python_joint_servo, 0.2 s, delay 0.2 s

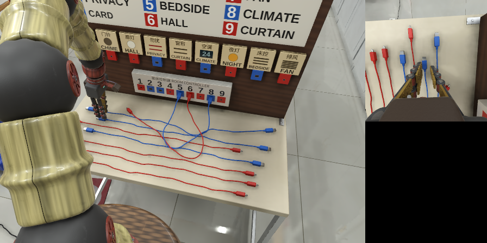R joints -23 43 29 72 11 33 -72, 641 290 48, 1 12 -99, 100 -8 0, 23. Torso joints 313. Camera -42 -175 820, 66 12 -74, 17 -99 -1
arm.servo_j([-0.400, 0.746, 0.510, 1.258, 0.193, 0.575, -1.251])
arm.gripper.move(0.023)
torso.move(0.313)

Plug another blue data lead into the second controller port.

arm.servo_j([-0.403, 0.771, 0.525, 1.250, 0.203, 0.543, -1.260])
